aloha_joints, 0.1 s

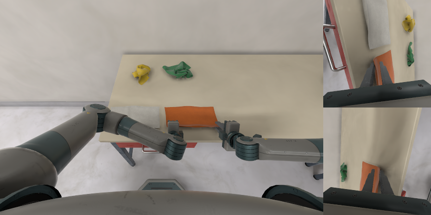R joints 44 65 -100 136 -10 -72 8, 466 -311 826, 71 -1 -70, -70 1 -71, 19. L joints 52 8 -105 118 4 -108 16, 468 -53 825, 71 -1 -70, 70 0 71, 20. Torso joints 776. Base. Head 0 55. Camera 126 -2 1490, 57 0 -82, 0 -100 0
[0.903, 0.138, -1.836, 2.061, 0.069, -1.889, 0.284, 0.16, 0.776, 1.132, -1.737, 2.372, -0.178, -1.261, 0.135, 0.15, 0.776, 0.000, 0.000, 0.000, 0.001, 0.959]

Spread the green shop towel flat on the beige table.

[0.899, 0.128, -1.848, 2.078, 0.068, -1.917, 0.297, 0.16, 0.763, 1.139, -1.742, 2.391, -0.197, -1.275, 0.141, 0.15, 0.776, 0.000, 0.000, 0.000, 0.000, 0.959]
